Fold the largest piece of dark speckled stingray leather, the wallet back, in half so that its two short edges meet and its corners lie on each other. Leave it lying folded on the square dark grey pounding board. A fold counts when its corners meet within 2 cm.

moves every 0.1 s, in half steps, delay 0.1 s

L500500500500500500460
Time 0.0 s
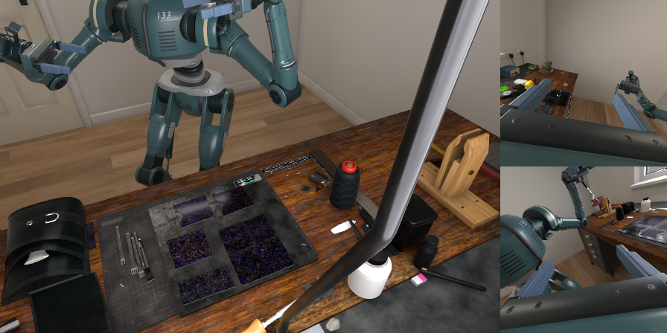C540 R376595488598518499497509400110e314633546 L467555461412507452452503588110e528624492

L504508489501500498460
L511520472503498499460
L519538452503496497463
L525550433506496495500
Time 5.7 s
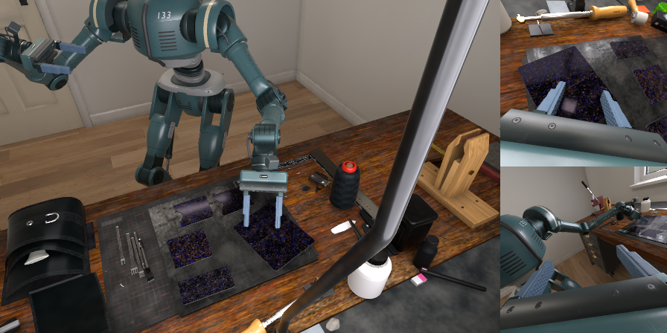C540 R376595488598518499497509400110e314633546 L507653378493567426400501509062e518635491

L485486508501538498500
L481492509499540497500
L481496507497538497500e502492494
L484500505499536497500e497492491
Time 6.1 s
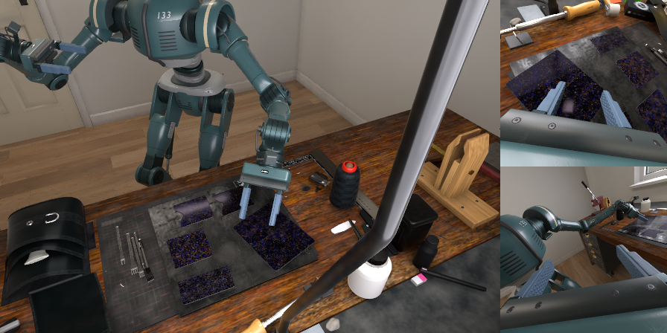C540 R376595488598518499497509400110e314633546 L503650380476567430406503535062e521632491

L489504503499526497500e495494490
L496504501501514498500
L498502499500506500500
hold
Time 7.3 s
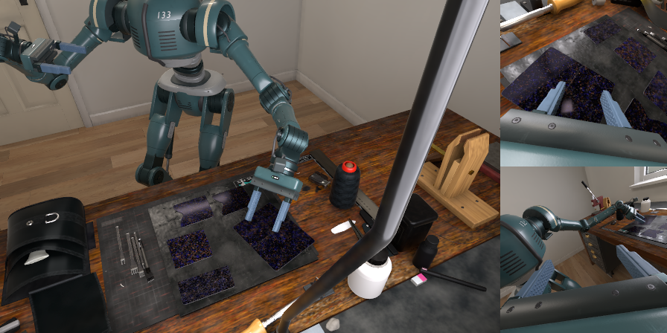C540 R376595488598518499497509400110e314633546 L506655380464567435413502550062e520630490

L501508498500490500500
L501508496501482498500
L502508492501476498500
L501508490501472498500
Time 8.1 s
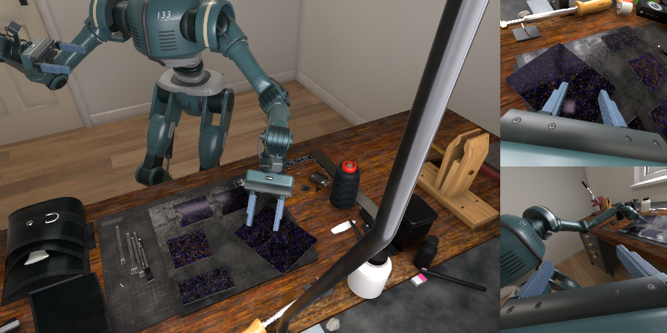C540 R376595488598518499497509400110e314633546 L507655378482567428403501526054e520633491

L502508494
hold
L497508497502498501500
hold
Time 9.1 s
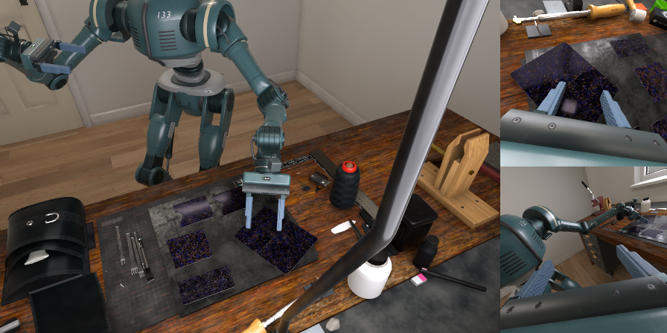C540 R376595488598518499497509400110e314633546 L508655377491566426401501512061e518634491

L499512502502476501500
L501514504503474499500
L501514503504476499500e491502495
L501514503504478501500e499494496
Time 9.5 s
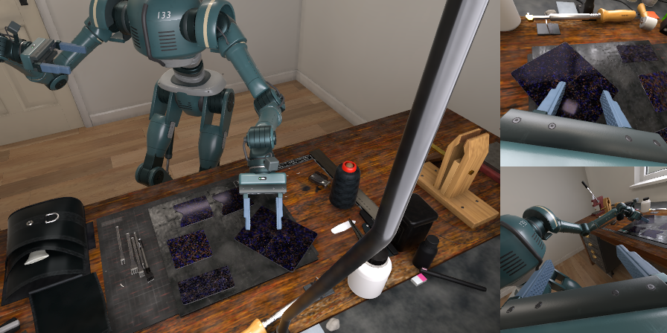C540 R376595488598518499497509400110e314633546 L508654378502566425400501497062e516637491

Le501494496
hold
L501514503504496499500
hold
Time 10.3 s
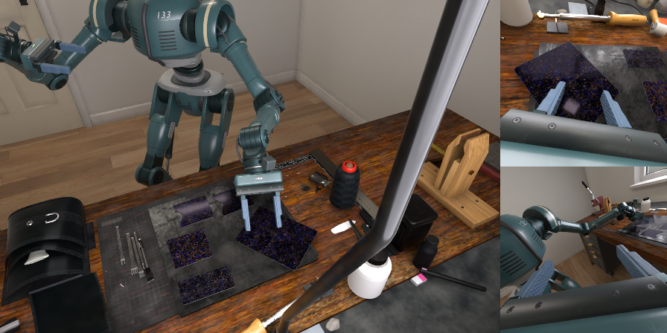C540 R376595488598518499497509400110e314633546 L508654378509566426401501488064e516636490

L491476501501528498500
L489484503501536498500
L489492503501540498500
L487496502499540497500
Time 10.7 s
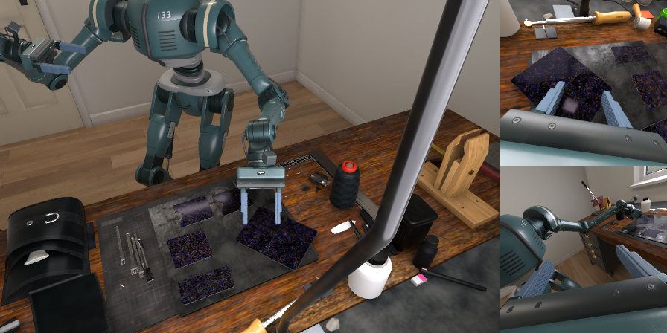C540 R376595488598518499497509400110e314633546 L506651378497567426400502506065e520632491

L484498503499540497500
L486502504499540497500
L488506505499538497500
L488510505499536497500
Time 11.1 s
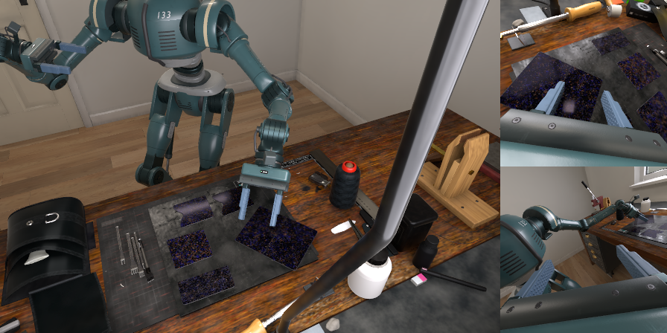C540 R376595488598518499497509400110e314633546 L503650379477567429406503534065e522630491

L489512503498532499500
L493516502498520499500
L497518501
L499518502
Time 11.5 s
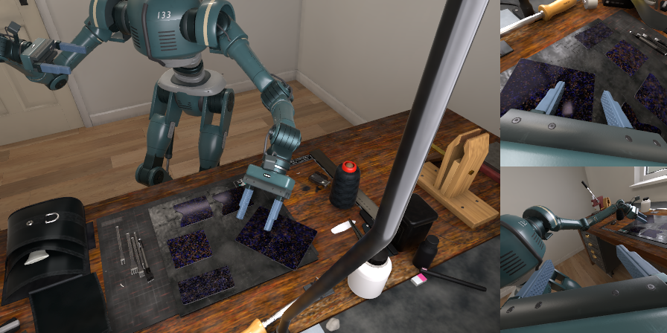C540 R376595488598518499497509400110e314633546 L501652380463566435415504552065e522628489

L500512500
hold
L500506500
hold
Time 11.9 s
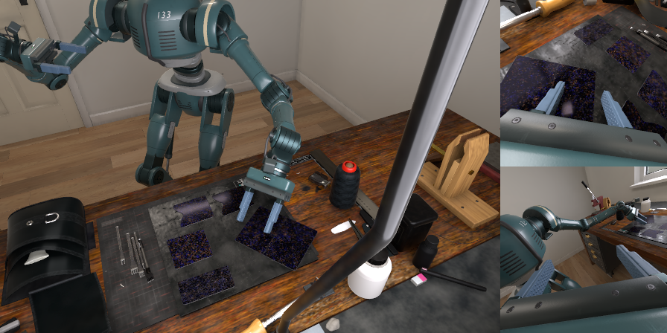C540 R376595488598518499497509400110e314633546 L501655380463566435415505553065e521629490

L500506500503500499500
hold
hold
L508508494500500500460
L519508487500500500460
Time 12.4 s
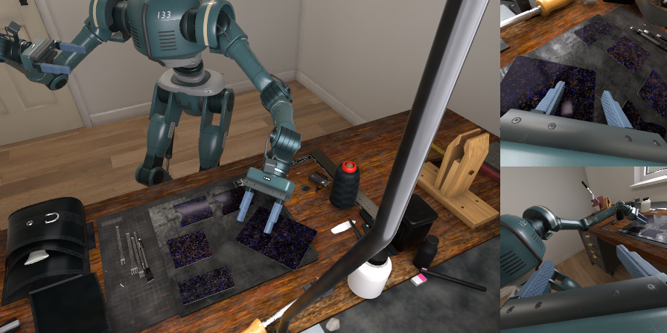C540 R376595488598518499497509400110e314633546 L502655380463567435415504553065e521629489

L521510486501500498460
L516508490501500496490
L510508495501500496490
L508508496501500498490
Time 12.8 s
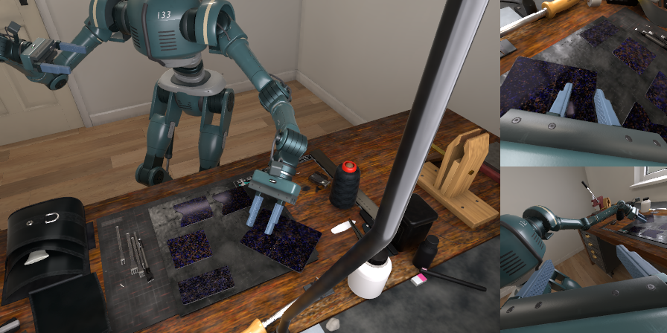C540 R376595488598518499497509400110e314633546 L505655377463566435416505553043e520627487

L503508499501500498490
L502508501501500498490
L500508500501498498490
L502508501503498499490
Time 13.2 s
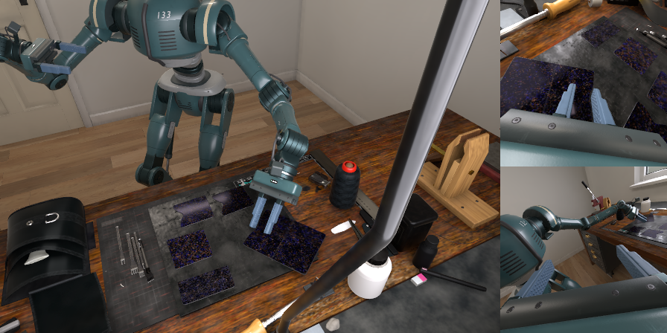C540 R376595488598518499497509400110e314633546 L505655377463566435416506554024e520627487

L503508499503500499490
hold
hold
hold
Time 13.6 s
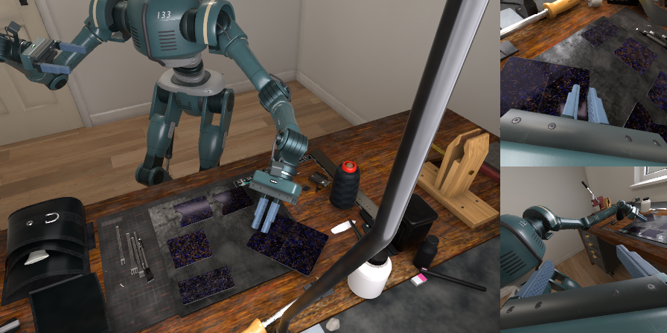C540 R376595488598518499497509400110e314633546 L505655377463566435416505554015e520627487

L497508503504498501500
L491508508505498504500
L479508514505500506500
L468508521e502520513
L466508523505500504500
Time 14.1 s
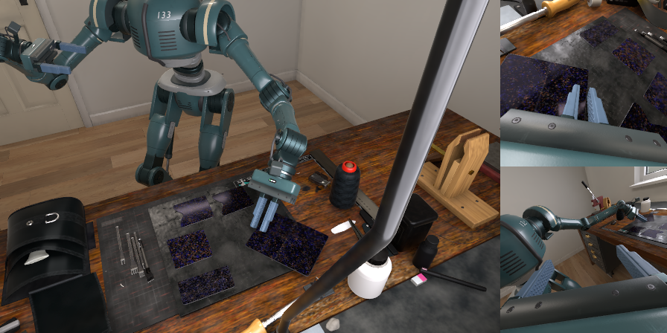C540 R376595488598518499497509400110e314633546 L504655378462566435415503553015e520628488

L469508520
hold
hold
L495508503
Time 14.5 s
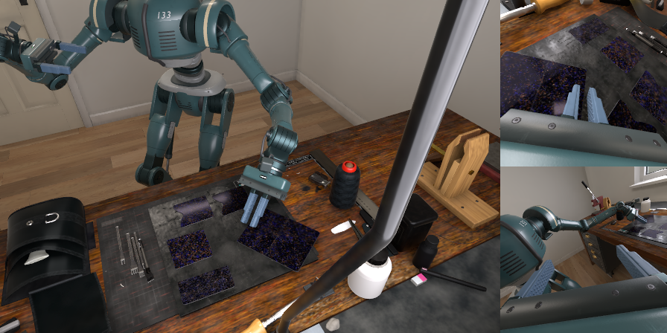C540 R376595488598518499497509400110e314633546 L499655381461566436415501553015e521631491

hold
L495506503502502501540
L497496501503502499540
L503486499501500498540
L514482490501498498538
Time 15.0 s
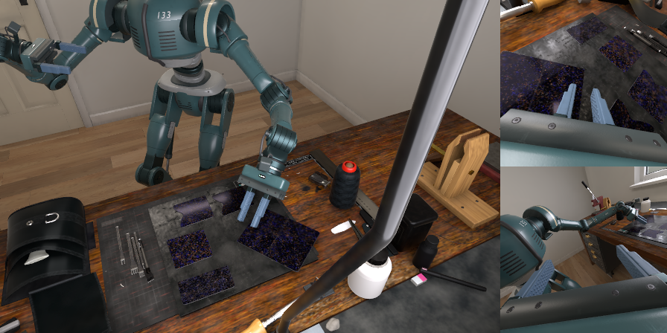C540 R376595488598518499497509400110e314633546 L498654382461567437415501553031e521631491

L521486486499498497500
L524496484
L521506488
L511512493
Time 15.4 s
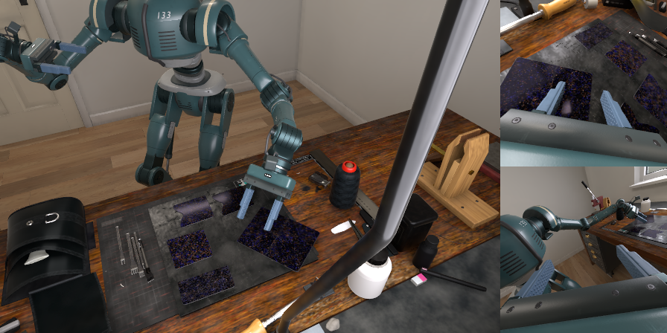C540 R376595488598518499497509400110e314633546 L502652379462567436415502552065e521628489

L503516497
L500518500
L502516501
L500510500
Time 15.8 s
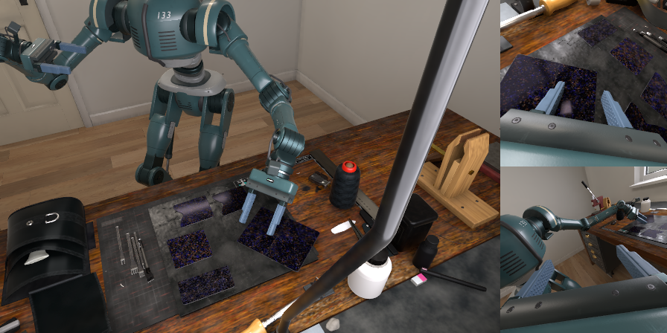C540 R376595488598518499497509400110e314633546 L503655378462567436415502552065e520628488

L500510500501500498500
hold
hold
L510512495503500499460
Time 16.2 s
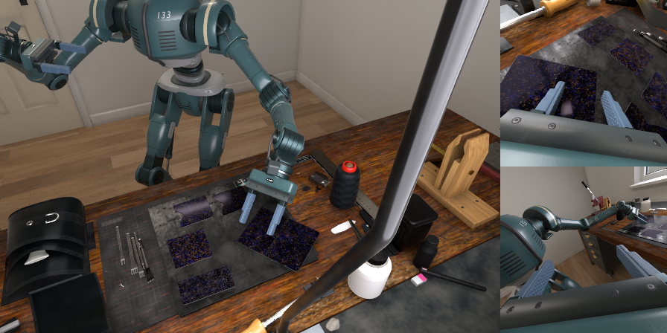C540 R376595488598518499497509400110e314633546 L503655378463566435415503552065e520629488

L518512489503500499460
L520514490501500498460
L518514491501500498490
L513514493501500496490
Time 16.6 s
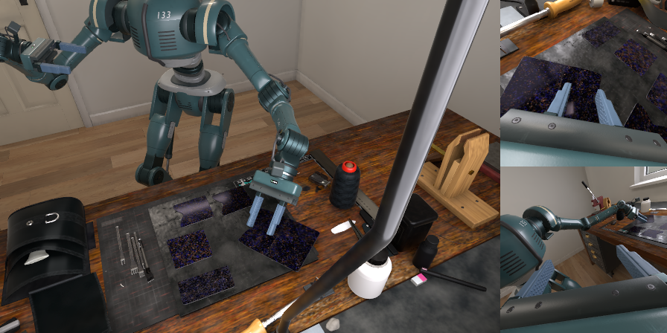C540 R376595488598518499497509400110e314633546 L506655377463566435415504553040e519627487

L508514496501500496490
L505514497501500496490
L502514501503500499490
L500514500503500499490
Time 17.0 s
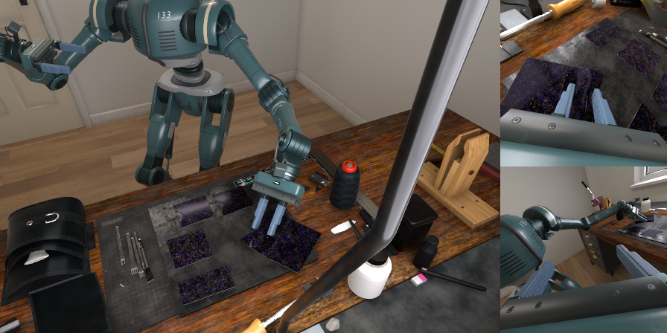C540 R376595488598518499497509400110e314633546 L507655376464566434415506553027e519627486

L497514501504500499490
L497514503
hold
hold
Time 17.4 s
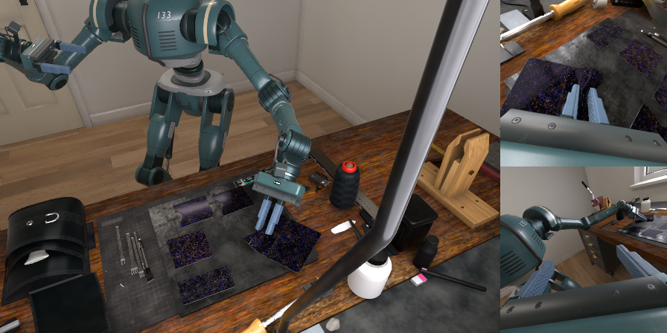C540 R376595488598518499497509400110e314633546 L507655376464566434415506552016e519627486

L497496501510502509500
L498476499517502520500
L493458502519502527500
L489450507518500529500
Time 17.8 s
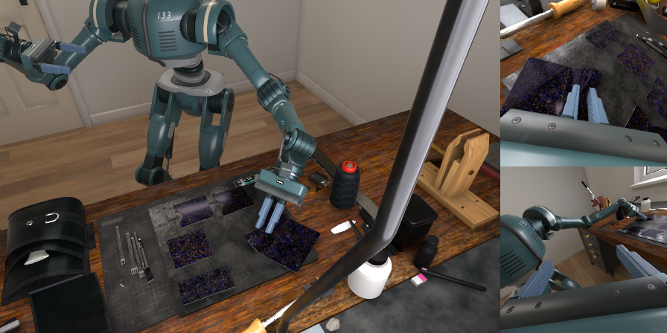C540 R376595488598518499497509400110e314633546 L507652375458567439415495553015e518624484

L483452514518500529500
L476454516518500529500
L469460518517500526500
L468466521514500523500
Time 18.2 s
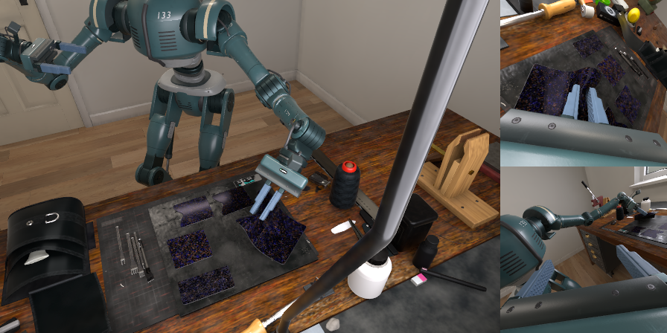C540 R376595488598518499497509400110e314633546 L503642378445564447419471550015e517618480

L469476520511500518500
L474486517508502513500
L484494510506502508500
L494498505
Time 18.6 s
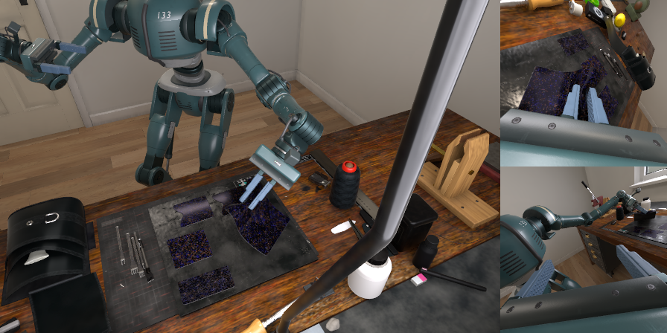C540 R376595488598518499497509400110e314633546 L498638382438561451422459548015e517619480

hold
hold
L500490500501500503500
L498482499505500506500
L503488497504500508500
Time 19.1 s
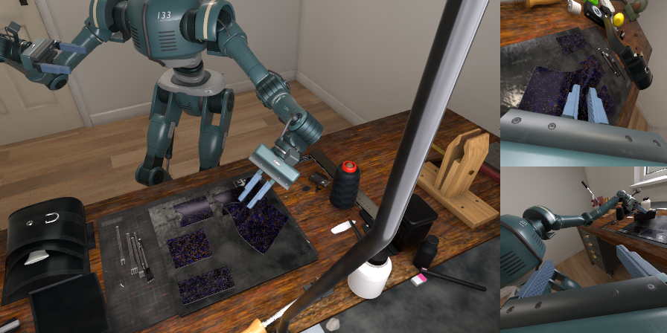C540 R376595488598518499497509400110e314633546 L497637382436560452424457548015e517619480

L511502493504500508500
L518518489504500508500
L521526488
L518536489500500500500
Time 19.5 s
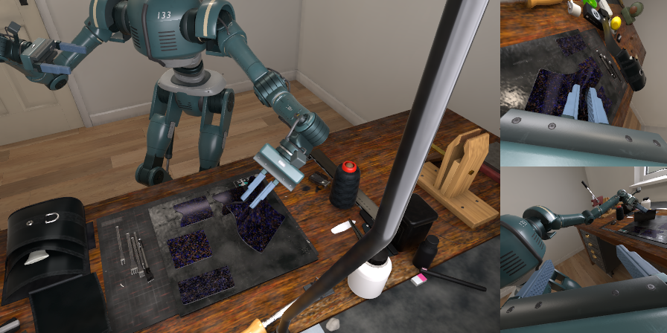C540 R376595488598518499497509400110e314633546 L499637381433558454426451546015e515615477

L516540490496500492500
L513540492492498485500
L511538493486498477500
L510534495484498472500e512548527
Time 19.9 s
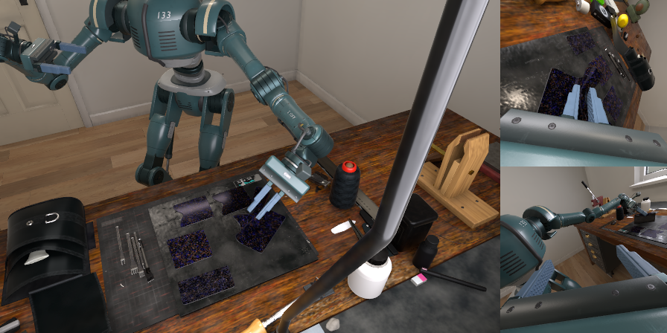C540 R376595488598518499497509400110e314633546 L502644379435560453424455548015e514613476

L506528495480500469500
L503520499479500466500
L500514500480500469500
L500508500487500481500
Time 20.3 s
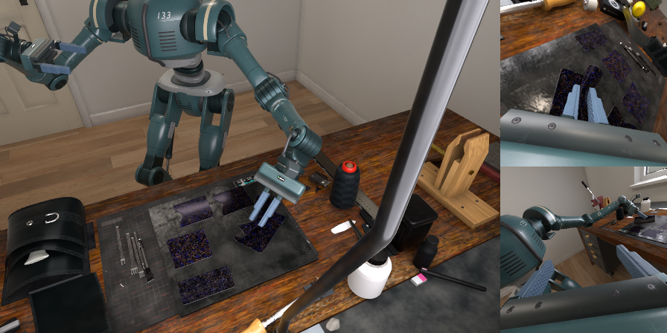C540 R376595488598518499497509400110e314633546 L503649378447565445418476551015e517623482

L500506500496500492500
hold
hold
L511502493495498488540
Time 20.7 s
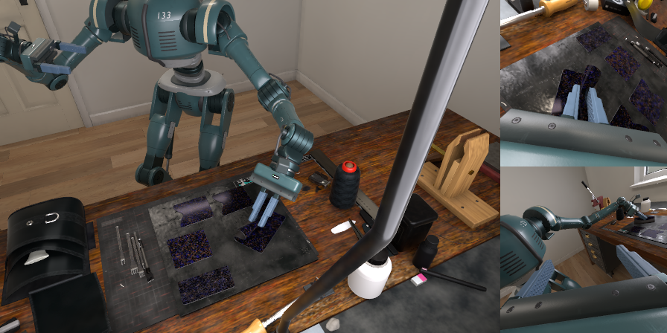C540 R376595488598518499497509400110e314633546 L503650378455566440416490553015e519625485

L521502488489496474540
L521498486486496464540
L516496488487498460534
L513494492487498460500
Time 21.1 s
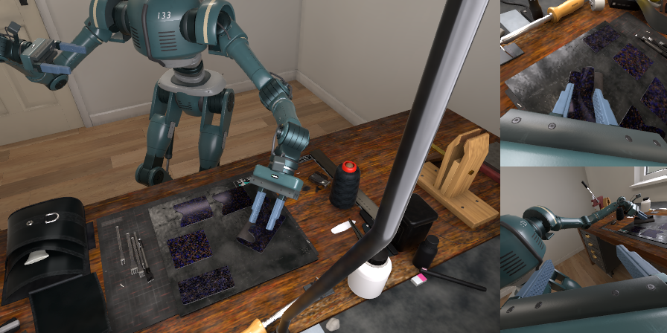C540 R376595488598518499497509400110e314633546 L506650376466569436414506551039e520625486

L508494494487498462500
L503496497489498467500
L500500500491498474500
L500502500496498486500
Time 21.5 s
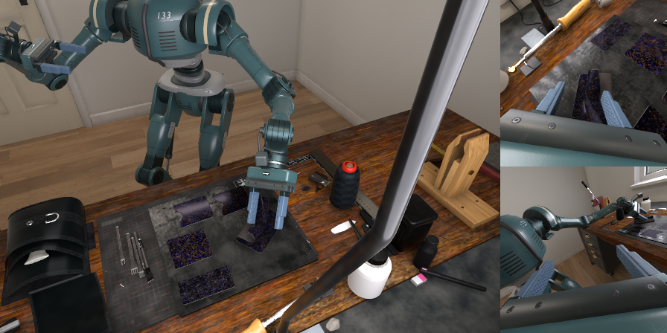C540 R376595488598518499497509400110e314633546 L508649375486569429419533549064e523624487

hold
hold
hold
L501500504499484491500e493512502
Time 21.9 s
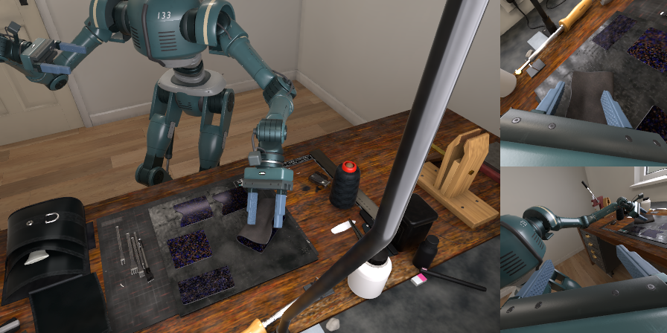C540 R376595488598518499497509400110e314633546 L508649375490568428421539547064e523624488

L500500508499464483500
L500500515503440482500
L503500518509422486500e458490462
L502502520513412493500e447464443
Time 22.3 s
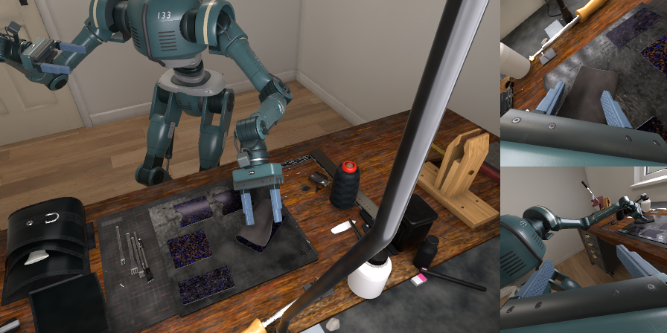C540 R376595488598518499497509400110e314633546 L508648377519569430414546523064e520627487

L503500518513416500500e440450437
L500500513510446501500e455464457
L501500504504478501500
hold
